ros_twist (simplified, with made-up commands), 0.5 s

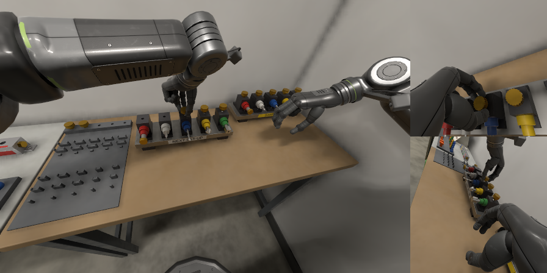R 457 -366 96, 0 28 -96, 44 86 25, 40, tips 15 19 125, 23 74 125, 6 75 125, -10 40 66, -21 39 60. L 579 -70 108, 0 1 -100, -94 -35 0, 20, tips 15 -29 124, 24 -64 125, 6 -64 125, -10 -40 65, -21 -39 58. Base. Head -15 31. Camera 215 -27 365, 66 -22 -72, -24 -97 6

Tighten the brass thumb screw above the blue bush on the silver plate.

right_twist: {linear: {x: 0.000, y: 0.001, z: 0.001}, angular: {x: 0.00, y: 0.00, z: 0.00}}
right_gripper: {position: 0.040}
right_thumb: {thumb_x: 0.000, thumb_y: 0.000, thumb_z: 0.000}
right_index: {index_x: 0.000, index_y: 0.000, index_z: 0.000}
right_middle: {middle_x: 0.000, middle_y: 0.000, middle_z: 0.000}
right_ring: {ring_x: 0.000, ring_y: 0.000, ring_z: 0.000}
right_little: {little_x: 0.000, little_y: 0.000, little_z: 0.000}
left_twist: {linear: {x: 0.000, y: -0.001, z: 0.000}, angular: {x: -0.01, y: 0.00, z: -1.88}}
left_gripper: {position: 0.003}
left_thumb: {thumb_x: 0.000, thumb_y: -0.015, thumb_z: -0.003}
left_index: {index_x: -0.001, index_y: 0.010, index_z: -0.003}
left_middle: {middle_x: 0.000, middle_y: 0.009, middle_z: -0.002}
left_ring: {ring_x: 0.000, ring_y: 0.002, ring_z: -0.004}
left_little: {little_x: 0.000, little_y: -0.001, little_z: -0.005}
cmd_vel: {linear: {x: 0.000, y: 0.000}, angular: {z: 0.000}}
head: {pan: 0.00, tilt: 0.00}
